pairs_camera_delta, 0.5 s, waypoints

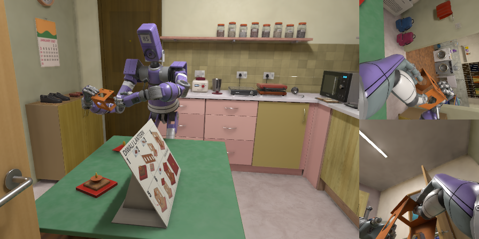R -495 -163 1410, 78 18 -60, -28 -75 -60, 0, tips 16 39 124, 21 50 125, 4 50 125, -13 48 121. L -350 -134 1352, -79 -22 58, 56 -65 52, 33, tips 15 -23 124, 21 -71 125, 4 -71 125, -12 -71 122. Base. Camera 1303, 2 -97 -25

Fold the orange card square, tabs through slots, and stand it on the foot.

R: position x=-1 y=+0 z=+0 thumb thumb_x=+3 thumb_y=+26 thumb_z=-12 index index_x=-2 index_y=-21 index_z=-12 middle middle_x=+0 middle_y=-1 middle_z=-1 ring ring_x=+1 ring_y=-3 ring_z=-2 | L: position x=-1 y=+0 z=+0 rotation rx=+0.0 ry=+0.0 rz=+0.0 grip=-1 thumb thumb_x=+0 thumb_y=-1 thumb_z=+0 index index_x=+0 index_y=+0 index_z=+0 middle middle_x=+0 middle_y=+0 middle_z=+0 ring ring_x=+0 ring_y=+0 ring_z=+0 | base forward=+21 left=-81 turn_left=+4.0
